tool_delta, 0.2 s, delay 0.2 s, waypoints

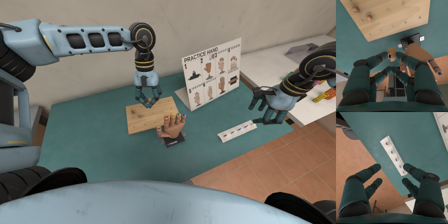R 350 365 232, 0 100 0, 14 0 99, 45, tips 19 -31 131, 19 31 131, -19 31 131, -19 -31 131. L -76 356 284, -1 96 -29, 100 0 -3, 11, tips 19 13 130, 19 -14 131, -19 -5 130, -19 4 130. Base. Camera 566, 0 83 55, 100 0 0

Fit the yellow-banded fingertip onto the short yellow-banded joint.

R500500500500500500499t500499500i500501500m500501500r500500500 L461541470472499409489t500476487i500538475m500533474r500467473 B500500500
